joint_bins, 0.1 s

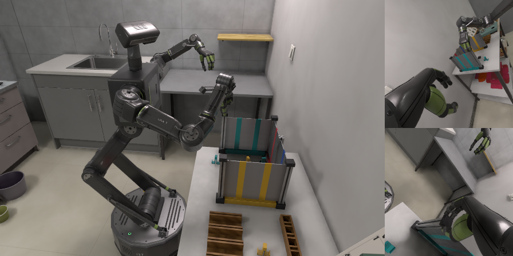R joints 71 21 -50 99 84 -88 -32, 454 4 242, 18 0 -98, -13 99 -2, 24, tips 15 27 124, 24 67 125, 3 65 125, -10 43 56, -22 42 51. L joints 122 104 -92 103 131 -79 -44, 341 425 337, 22 -26 -94, -60 72 -35, 44, tips 15 -17 124, 23 -76 125, 6 -76 125, -10 -40 66, -21 -39 60. Torso joints 391. Base. Camera 427 -1115 793, -10 86 -50, 99 12 0

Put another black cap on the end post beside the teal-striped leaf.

127 129 128 129 127 129 129 22 127 127 128 128 128 128 128 128 128 128 128 128 128 128 128 128 128 128 128 128 128 128 119 128 128 128 128 128 128 128 128 128 128 128 128 128 128 128 128 128 128 128
